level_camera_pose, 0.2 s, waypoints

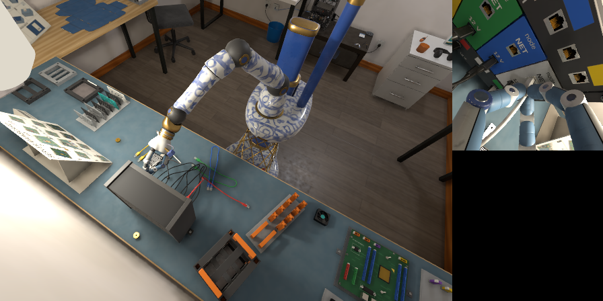R -264 779 374, -44 54 -72, -88 -42 22, 3, tips 0 -11 146, 7 4 144, -8 4 146. Base. Camera 953, 6 85 52, 100 -7 0
R434695344456554428412458522003t500500500i500500500m500500500 B500500500

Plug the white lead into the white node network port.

R433695342456554428412458522005t500516491i482490487m521489485
